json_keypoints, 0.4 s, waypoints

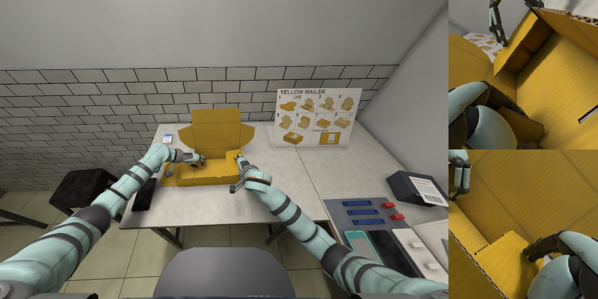R 468 -65 916, 33 6 -94, 93 18 33, 81, tips 13 -11 103, 18 89 104, 5 90 105. L 521 122 867, 18 -21 -96, -25 93 -26, 20, tips 9 -23 103, 14 -55 104, 4 -55 105. Base. Head 0 46. Camera 94 0 1465, 66 0 -75, 0 -100 0
{"right": {"points": [429.3, -71.3, 1029.6, 421.8, -73.6, 899.7, 515.0, -55.5, 932.9], "thumb": [12.9, -10.8, 102.5], "index": [18.2, 88.8, 104.2], "middle": [4.8, 89.6, 105.1]}, "left": {"points": [499.2, 148.0, 982.0, 516.3, 141.0, 861.8, 526.4, 103.8, 872.0], "thumb": [9.4, -22.8, 102.9], "index": [14.1, -55.2, 104.4], "middle": [3.5, -55.2, 104.9]}, "base": [0.0, 0.0, 0.000], "head": [0.000, 0.801]}

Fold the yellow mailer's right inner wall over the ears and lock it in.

{"right": {"points": [430.7, -71.9, 1026.5, 425.1, -73.0, 898.0, 511.4, -56.6, 927.5], "thumb": [12.9, -8.9, 103.5], "index": [18.1, 88.8, 104.2], "middle": [3.3, 83.7, 106.2]}, "left": {"points": [499.5, 148.5, 981.7, 512.7, 153.2, 858.2, 529.3, 92.7, 874.7], "thumb": [16.9, -2.6, 104.0], "index": [17.4, -60.6, 105.4], "middle": [3.5, -60.5, 105.4]}}
